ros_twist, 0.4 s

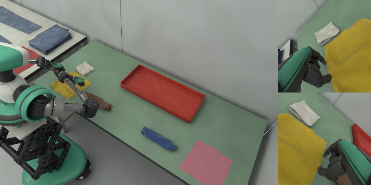R 439 -26 46, 0 0 -100, 100 -6 0, 19, tips 15 23 124, 15 70 125, 6 44 74, -10 41 66, -21 39 59. L 446 192 45, -1 -1 -100, -100 8 1, 18, tips 15 -24 124, 15 -70 125, 6 -44 74, -10 -40 66, -21 -39 60. Base. Camera -218 -1026 1274, 55 36 -76, 58 -82 3

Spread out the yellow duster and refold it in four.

right_twist: {linear: {x: 0.000, y: 0.000, z: -0.033}, angular: {x: 0.00, y: 0.00, z: -0.02}}
right_gripper: {position: 0.019}
right_thumb: {thumb_x: 0.000, thumb_y: 0.000, thumb_z: 0.000}
right_index: {index_x: 0.000, index_y: 0.000, index_z: 0.000}
right_middle: {middle_x: 0.000, middle_y: 0.000, middle_z: 0.000}
right_ring: {ring_x: 0.000, ring_y: 0.000, ring_z: 0.000}
right_little: {little_x: 0.000, little_y: 0.000, little_z: 0.000}
left_twist: {linear: {x: 0.001, y: -0.001, z: -0.029}, angular: {x: 0.00, y: 0.00, z: 0.00}}
left_gripper: {position: 0.018}
left_thumb: {thumb_x: 0.000, thumb_y: 0.000, thumb_z: 0.000}
left_index: {index_x: 0.000, index_y: 0.000, index_z: 0.000}
left_middle: {middle_x: 0.000, middle_y: 0.000, middle_z: 0.000}
left_ring: {ring_x: 0.000, ring_y: 0.000, ring_z: 0.000}
left_little: {little_x: 0.000, little_y: 0.000, little_z: 0.000}
cmd_vel: {linear: {x: 0.000, y: 0.000}, angular: {z: 0.000}}
